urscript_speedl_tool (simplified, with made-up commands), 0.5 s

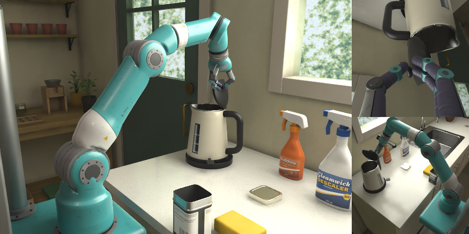R 157 174 1094, 18 83 52, -94 0 33, 5, tips 0 -10 122, 10 9 123, -10 9 123. Camera 477, 0 25 97, 100 0 0

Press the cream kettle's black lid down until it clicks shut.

speedl(in_tool([0.004, 0.120, 0.065, 0.05, 0.09, 0.08]), a=5)
rq_move(243)
set_thumb([0.000, 0.000, 0.000])
set_index([0.000, 0.000, 0.000])
set_middle([0.000, 0.000, 0.000])
